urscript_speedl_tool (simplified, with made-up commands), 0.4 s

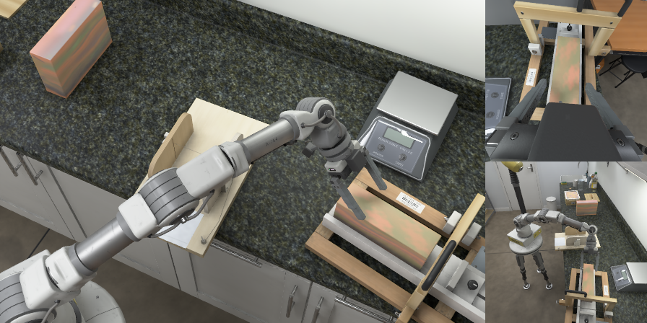R 267 1147 626, 54 74 -40, -60 0 -80, 80. Camera 1298, -1 85 53, 100 1 0

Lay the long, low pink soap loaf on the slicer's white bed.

speedl(in_tool([0.001, 0.000, -0.025, 0.00, 0.00, 0.00]), a=5)
rq_move(0)
